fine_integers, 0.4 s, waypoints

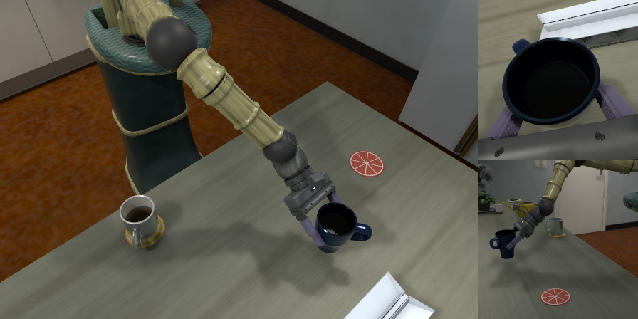R 795 114 105, 78 15 -61, 19 -98 1, 83. Camera 1047 -294 846, -55 35 -76, 53 85 0
79463,11361,10462,-27340,-2678,-13535,8264

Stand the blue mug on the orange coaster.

79105,11578,10660,-27360,-2522,-13608,7200
